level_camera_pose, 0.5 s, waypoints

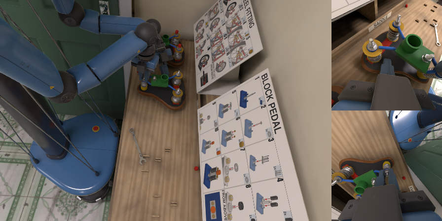R -9 742 611, 0 100 0, -94 0 33, 14. L 91 799 659, 35 68 -65, -88 1 -47, 0. Base. Camera 865, 9 85 52, 99 -11 0
R498686403500600500406500533014 L523700415535568435412501453000 B500500500

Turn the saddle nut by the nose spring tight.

R498686403500600500420500560029 L522701415534568436412500453000
